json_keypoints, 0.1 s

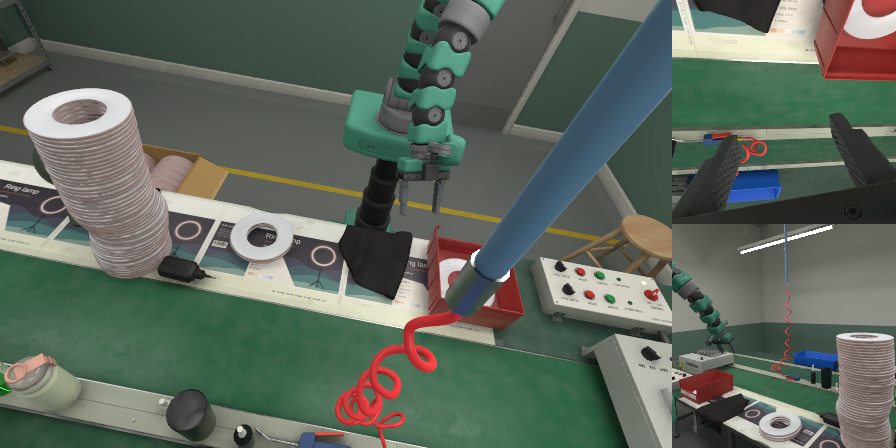R 520 39 303, 48 16 -86, -33 95 0, 73. Camera 1107 -134 860, -66 -2 -75, -15 98 11
{"arm": {"points": [461.9, 19.4, 406.6, 535.0, -4.8, 303.6, 504.9, 82.7, 303.2]}}

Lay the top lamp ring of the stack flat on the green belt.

{"arm": {"points": [469.8, -26.7, 426.8, 541.6, -59.9, 325.4, 522.3, 30.7, 324.4]}}
